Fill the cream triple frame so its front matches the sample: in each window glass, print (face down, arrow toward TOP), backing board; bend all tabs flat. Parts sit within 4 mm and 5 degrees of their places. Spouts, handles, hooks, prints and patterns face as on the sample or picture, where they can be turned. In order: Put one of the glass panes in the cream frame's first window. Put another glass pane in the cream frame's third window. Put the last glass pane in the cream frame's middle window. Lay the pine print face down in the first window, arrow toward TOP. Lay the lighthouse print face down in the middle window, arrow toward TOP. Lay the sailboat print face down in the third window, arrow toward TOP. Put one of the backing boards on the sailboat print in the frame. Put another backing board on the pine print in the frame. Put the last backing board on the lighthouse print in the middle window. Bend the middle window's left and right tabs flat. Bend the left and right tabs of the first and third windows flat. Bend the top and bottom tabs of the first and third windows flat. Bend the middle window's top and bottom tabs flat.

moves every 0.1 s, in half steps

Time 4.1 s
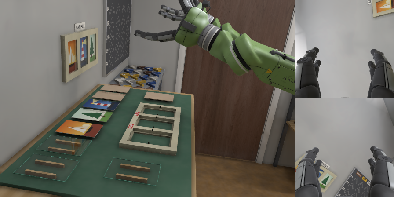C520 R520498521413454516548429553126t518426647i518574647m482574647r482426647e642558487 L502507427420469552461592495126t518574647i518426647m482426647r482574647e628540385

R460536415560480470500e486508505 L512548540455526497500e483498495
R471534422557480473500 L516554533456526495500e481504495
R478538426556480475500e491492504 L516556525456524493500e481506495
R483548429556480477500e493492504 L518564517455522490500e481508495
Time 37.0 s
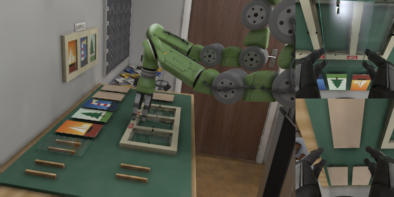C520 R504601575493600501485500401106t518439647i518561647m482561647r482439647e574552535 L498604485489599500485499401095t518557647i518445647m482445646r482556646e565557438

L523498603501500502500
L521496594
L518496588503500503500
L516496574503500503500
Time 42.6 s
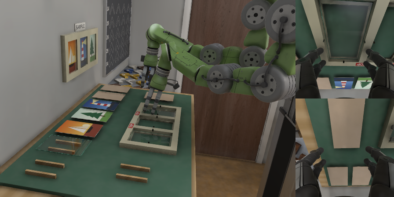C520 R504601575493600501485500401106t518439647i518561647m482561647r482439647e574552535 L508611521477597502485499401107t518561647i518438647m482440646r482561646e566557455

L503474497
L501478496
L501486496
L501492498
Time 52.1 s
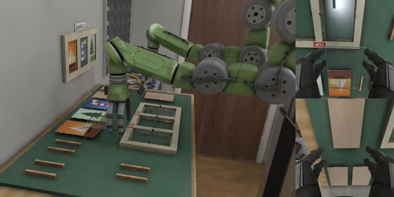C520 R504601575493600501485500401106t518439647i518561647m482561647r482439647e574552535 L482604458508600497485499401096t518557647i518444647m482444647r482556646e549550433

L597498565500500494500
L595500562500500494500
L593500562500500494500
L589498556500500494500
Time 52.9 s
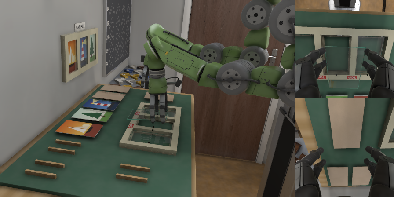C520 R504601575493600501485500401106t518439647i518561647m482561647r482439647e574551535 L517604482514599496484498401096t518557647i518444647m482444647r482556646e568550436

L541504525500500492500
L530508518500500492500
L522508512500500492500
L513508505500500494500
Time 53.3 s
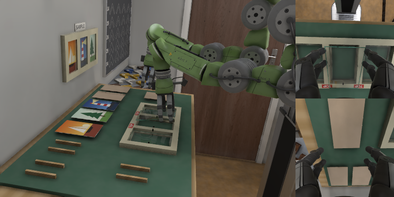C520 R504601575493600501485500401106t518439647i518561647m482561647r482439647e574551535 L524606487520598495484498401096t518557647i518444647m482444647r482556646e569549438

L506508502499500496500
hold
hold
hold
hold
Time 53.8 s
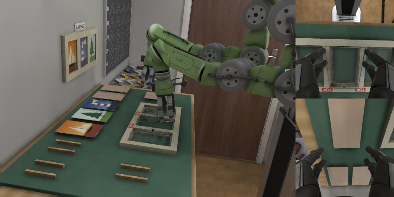C520 R504601575493600501485500401106t518439647i518561647m482561647r482439647e574551535 L525607487522597494484498401096t518557647i518444647m482444647r482556646e569549439

hold
L501498496
hold
Le495512503
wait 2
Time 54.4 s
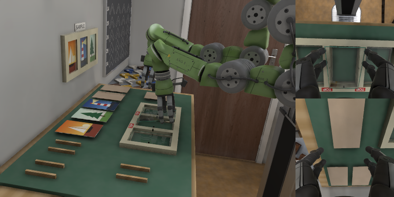C520 R504601575493600501485500401106t518439647i518561647m482561647r482439647e574551535 L525607487522597495484498401096t518557647i518444647m482444647r482556646e569550439

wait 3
L501504496502500499500
L499506496505500497500
L499508498505500497500
L498510499504500499500
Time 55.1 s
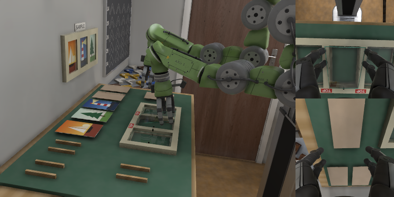C520 R504601575493600501485500401106t518439647i518561647m482561647r482439647e574551535 L524608487523597497484500401096t518557647i518444647m482444647r482556646e568551438

L498512499
L496514499502500501500
L496512501
L498510499
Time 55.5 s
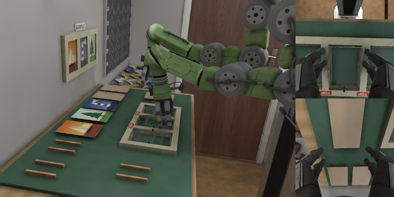C520 R504601575493600501485500401106t518439647i518561647m482561647r482439647e574551535 L523611487524597498484502401096t518557647i518444647m482444647r482556646e567553438

Lt500498500
L501500498
L501500496
L502500494
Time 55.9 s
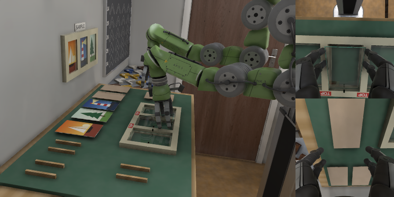C520 R504601575493600501485500401106t518439647i518561647m482561647r482439647e574551535 L523612487523597498484502401097t518557647i518444647m482444647r482556646e567553439

L502500494
hold
L501500496500500500500
L501502496498500499500
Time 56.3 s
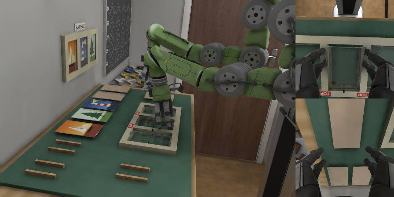C520 R504601575493600501485500401106t518439647i518561647m482561647r482439647e574551535 L523612487523597497484501401097t518557647i518444647m482444647r482556646e567553438

hold
Li500505501m500505501r500493501
L502500499500500500500t500499500i500502500m500502500r500498500
Lt500501500i500499500m500499500r500501500
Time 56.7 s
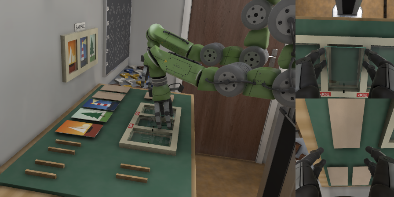C520 R504601575493600501485500401106t518439647i518561647m482561647r482439647e574551535 L523612487524597496484500401098t518558647i518444647m482444646r482557646e567553439

Lt500502500i500499500m500499500r500501500
Lt500502500i500498500m500498500r500502500
Lt500503500i500497500m500497500r500502500
Li500497500m500496500r500503500
Li500498500r500503500
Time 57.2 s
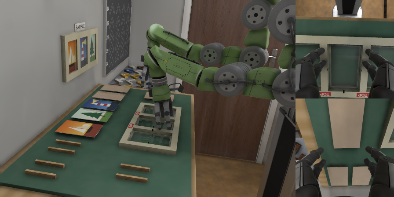C520 R504601575493600501485500401106t518439647i518561647m482561647r482439647e574551535 L523612487524597497484500401104t518561647i518440647m482440647r482560646e567553439

Lm500497500r500503500
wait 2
L503496497
L503490497
L501480498
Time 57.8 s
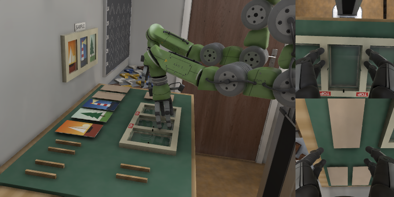C520 R504601575493600501485500401106t518439647i518561647m482561647r482439647e574551535 L523611487524597496484500401105t518561647i518440647m482438647r482562646e567552439

Re498498501 L501474498i500499500m500501500e498494501
L502478499r500500501
L502486499
Lr500499500
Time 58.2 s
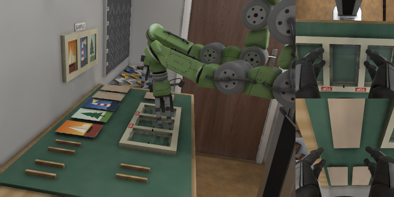C520 R504601575493600501485500401106t518439647i518561647m482561647r482439647e574551535 L523607487523597497484500401106t518561647i518439647m482439647r482562647e567551439

L501496498r500499500
hold
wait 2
L501498498
L498498499
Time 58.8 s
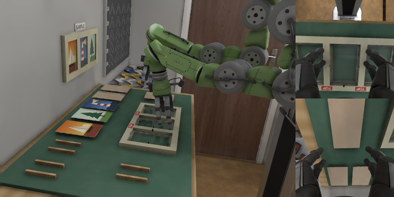C520 R504601575493600501485500401106t518439647i518561647m482561647r482439647e574551535 L522607487524597497484500401106t518561647i518439647m482439647r482561647e567551439

L490498499499500502500
L479498501501500504500
L468498502501500504500
L460500504500500506500
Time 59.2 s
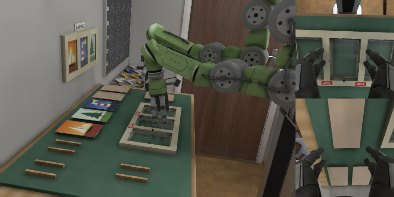C520 R504601575493600501485500401106t518439647i518561647m482561647r482439647e574551535 L517607488521598497484500401106t518561647i518439647m482439647r482561647e564551440

L447498507502500507500
L435496510502500509500
L425496511501500511500
L414498511503500513500
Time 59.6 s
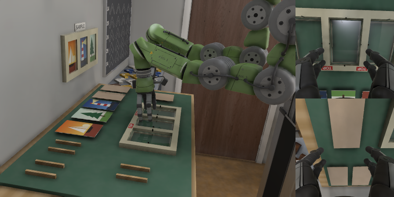C520 R504601575493600501485500401106t518439647i518561647m482561647r482439647e574551535 L502607490516599497484500401106t518561647i518439647m482439647r482561647e556550445

L405498514503500513500
L399496515503500513500
L401496513502500515500
L408496513502500515500
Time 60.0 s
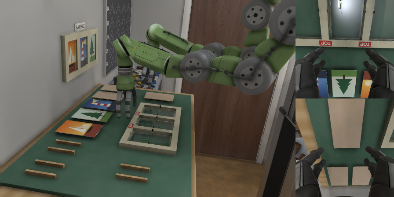C520 R504601575493600501485500401106t518439647i518561647m482561647r482439647e574551535 L481607494508600498484500401106t518561647i518439647m482439647r482561647e542547451

L418496512503500513500
L431496509503500511500
L443502506501500511500
L453506506502500509500
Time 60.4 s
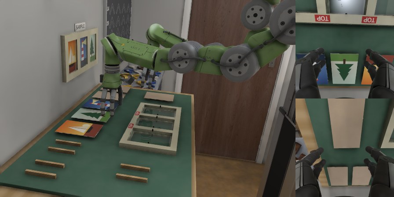C520 R504601575493600501485500401106t518439647i518561647m482561647r482439647e574551535 L466607496501600499484499401106t518561647i518439647m482439647r482561647e532541455

L464510505502500507500
L475512502
L487510501501500504500
L496506499
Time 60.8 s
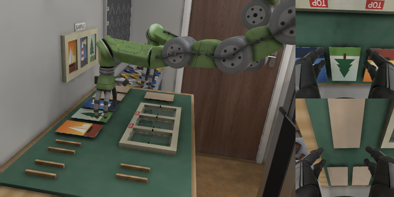C520 R504601575493600501485500401106t518439647i518561647m482561647r482439647e574551535 L461609497499600500484500401106t518561647i518439647m482439647r482561647e527538457

L501502498
hold
hold
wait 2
L503502497
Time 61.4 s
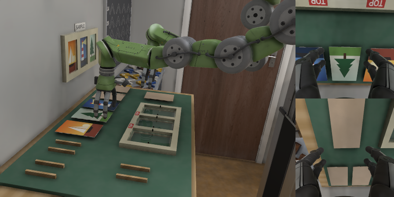C520 R504601575493600501485500401106t518439647i518561647m482561647r482439647e574551535 L460610497498600500484500401106t518561647i518439647m482439647r482561647e527538457

L501508496
L502514494
L502518494
L503522495
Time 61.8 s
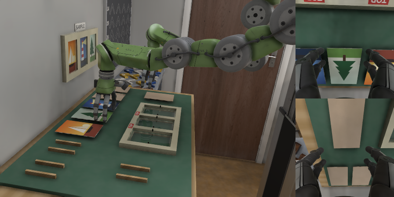C520 R504601575493600501485500401106t518439647i518561647m482561647r482439647e574551535 L460614497499600500484500401106t518561647i518439647m482439647r482561647e527539457

L503520497
L503516497
L503512497
hold
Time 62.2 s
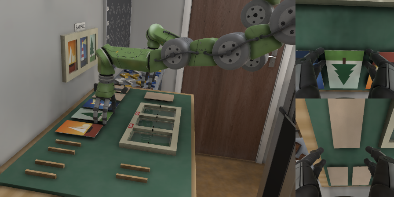C520 R504601575493600501485500401106t518439647i518561647m482561647r482439647e574551535 L460617497499600500484500401106t518561647i518439647m482439647r482561647e526539457

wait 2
Lt500498500i500502500m500503500r500497500
Lt500495500i500504500m500505500r500495500
Lm500505500r500495500
Li500504500m500505500r500495500
